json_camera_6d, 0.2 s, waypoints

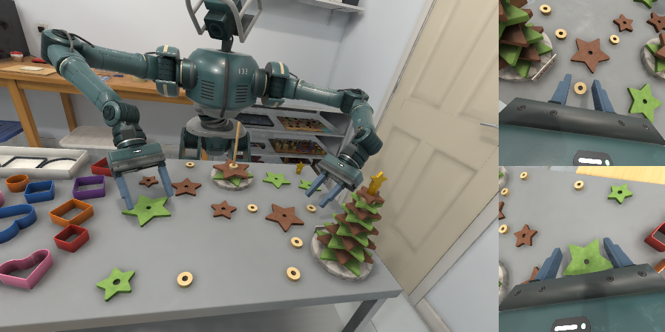R -227 73 525, 36 93 -8, -75 24 -62, 78. L 183 87 625, -68 73 -4, -56 -48 68, 39. Base. Camera 1205, 15 -85 -50
{"right": {"position": [-0.227, 0.073, 0.525], "rotation": [0.561, -0.281, -0.779, -0.746, 0.237, -0.622], "gripper": 0.078}, "left": {"position": [0.183, 0.087, 0.625], "rotation": [-0.473, -0.486, -0.735, -0.555, -0.483, 0.677], "gripper": 0.039}, "base": [0.000, 0.000, 0.000]}

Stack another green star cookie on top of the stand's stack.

{"right": {"position": [-0.227, 0.074, 0.526], "rotation": [0.561, -0.281, -0.779, -0.746, 0.236, -0.622], "gripper": 0.078}, "left": {"position": [0.183, 0.087, 0.625], "rotation": [-0.473, -0.486, -0.735, -0.555, -0.483, 0.677], "gripper": 0.039}, "base": [0.000, 0.000, 0.000]}
